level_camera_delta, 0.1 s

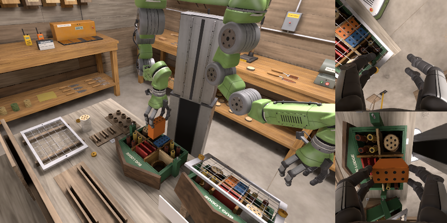R -11 571 736, -1 100 -1, 69 1 72, 77, tips 19 -48 147, 18 45 147, -18 45 146, -18 -48 147. L 479 519 393, 0 100 0, 100 0 6, 70, tips 19 43 147, 18 -43 147, -18 -43 147, -18 43 147. Base. Camera 1581, 4 57 82, 100 -7 0

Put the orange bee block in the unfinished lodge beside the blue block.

R501506500500500499485t500520498i500470495m500469495r500534494 L500500500t500500500i500500500m500500500r500500500 B500500500
